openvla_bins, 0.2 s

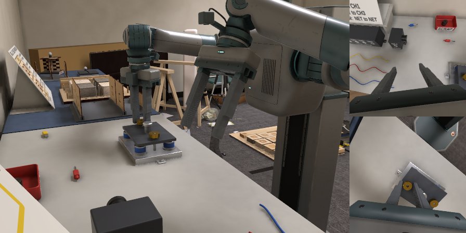R -106 13 989, 1 96 29, 78 17 -60, 37. L 55 20 628, -36 93 -3, -63 -22 74, 80. Base. Camera 371, -1 -96 -29

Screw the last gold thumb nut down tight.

128 128 128 128 113 123 74 128 128 128 128 128 128 159 128 128 128
